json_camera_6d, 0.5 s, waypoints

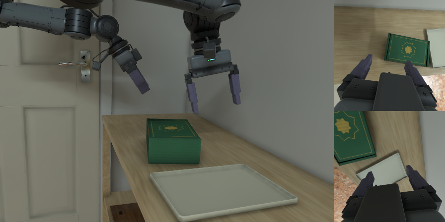R 119 -19 689, 19 96 21, 98 -21 6, 94. L -73 -77 898, 53 82 22, 10 20 -98, 94. Camera 283, 5 -98 -20
{"right": {"position": [0.119, -0.019, 0.689], "rotation": [-0.100, -0.199, 0.975, 0.977, -0.207, 0.058], "gripper": 0.094}, "left": {"position": [-0.073, -0.077, 0.898], "rotation": [0.843, -0.537, -0.024, 0.098, 0.198, -0.975], "gripper": 0.094}}

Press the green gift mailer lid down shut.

{"done": true}
